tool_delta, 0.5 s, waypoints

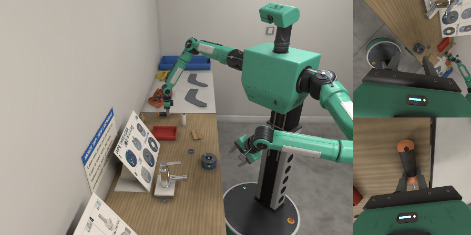R -107 1029 1799, 0 100 -1, 3 1 100, 27. L 237 768 929, -35 82 45, -51 -57 65, 61. Base. Camera 1899, -2 51 86, 100 4 0

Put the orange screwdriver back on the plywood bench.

R499500507500500500474 L500500500 B500500500
